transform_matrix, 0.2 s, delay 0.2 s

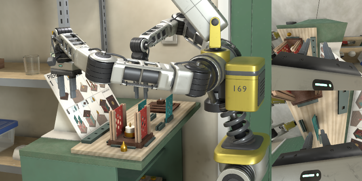R 370 -75 1004, 0 0 -100, 100 5 0, 28. L 520 235 1074, 0 0 -100, 98 -22 0, 45. Base. Camera -365 1546 1440, 41 -88 -23, -91 -42 -4
right matrix: -0.048 0.999 0.001 0.370 0.999 0.048 -0.001 -0.075 -0.001 0.001 -1.000 1.004; gripper: 0.028
left matrix: 0.217 0.976 0.003 0.520 0.976 -0.217 0.001 0.235 0.002 0.003 -1.000 1.074; gripper: 0.045
base: 0.000 0.000 0.000

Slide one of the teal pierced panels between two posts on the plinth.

right matrix: -0.047 0.999 0.002 0.370 0.999 0.047 0.000 -0.075 0.000 0.002 -1.000 0.994
left matrix: 0.217 0.976 0.004 0.520 0.976 -0.217 0.001 0.235 0.002 0.003 -1.000 1.074
